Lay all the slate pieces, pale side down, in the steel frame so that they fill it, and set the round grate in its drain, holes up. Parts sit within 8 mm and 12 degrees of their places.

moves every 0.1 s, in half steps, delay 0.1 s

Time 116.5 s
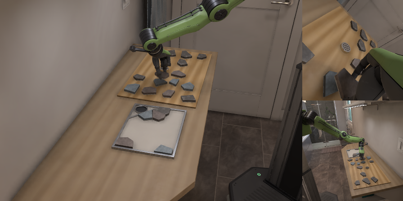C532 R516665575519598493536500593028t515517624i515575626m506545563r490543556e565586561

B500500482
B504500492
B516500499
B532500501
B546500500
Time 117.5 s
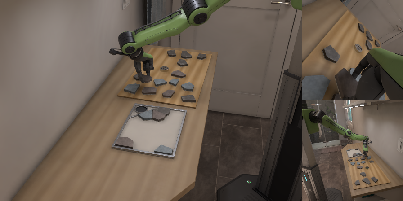C532 R495665565519598492540500592028t515517624i515575626m506545563r490543556e544586549

B503500507
B498500520
B499500538
B500500552
R495500490 B500500564
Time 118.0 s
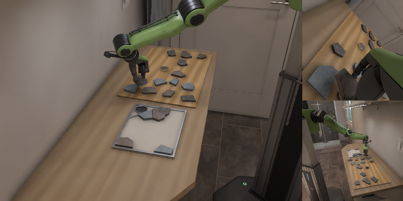C532 R491665556519598492536500593028t515517624i515575626m506545563r490543556e540586542

B500500571
R503498497 B500500574
B500500572
B500500567
B500500560
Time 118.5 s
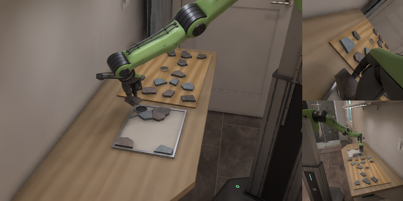C532 R487665515520598497511500599028t515517624i515575626m506545563r490543556e537586515

R499500502 B500500548
B500500533
B500500516
R498498506
hold
